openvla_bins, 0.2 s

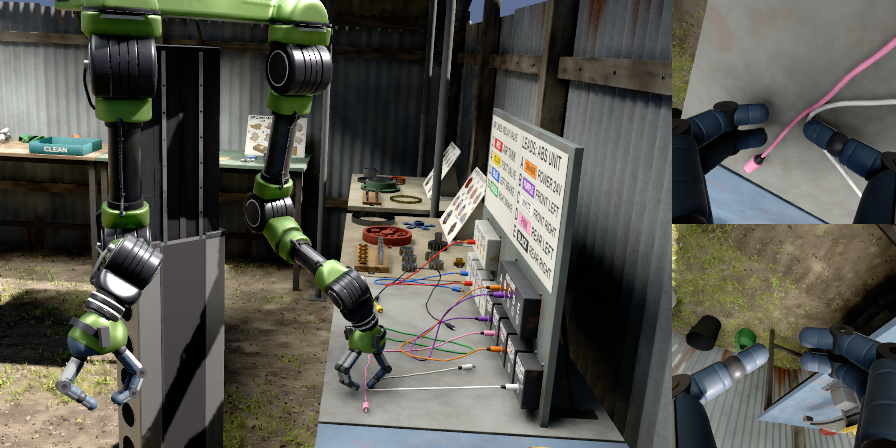R -368 292 1142, 10 99 2, 83 -10 55, 25, tips 0 -21 130, 12 20 131, -12 20 131. L 57 379 1641, -14 99 0, 86 12 50, 28, tips 0 24 130, 12 -20 130, -12 -21 130. Base. Camera 766, 5 -97 -24

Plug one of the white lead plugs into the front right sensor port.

129 128 128 128 128 128 49 128 128 128 128 128 128 128 128 128 108 129 121 128 128 128 49 128 128 128 128 128 128 128 128 128 128 128 128
